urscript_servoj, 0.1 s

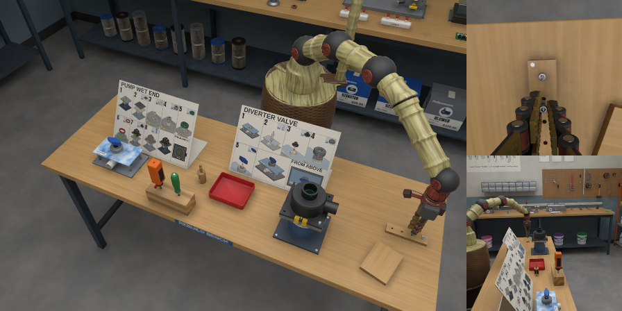R joints -28 57 17 46 0 58 -39, 735 379 58, 1 0 -100, 92 -39 1, 7. Torso joints 248. Base. Camera 1516 -243 1259, -69 -4 -72, -4 100 -2
servoj([-0.4944, 1.0002, 0.3031, 0.8071, -0.0050, 1.0196, -0.6770])
rq_move(241)
set_torso([0.248])
set_base([0.000, 0.000, 0.0000])

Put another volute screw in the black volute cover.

servoj([-0.4846, 0.9282, 0.2961, 0.8432, -0.0050, 1.0631, -0.7088])
rq_move(254)
set_base([0.000, 0.000, 0.0002])
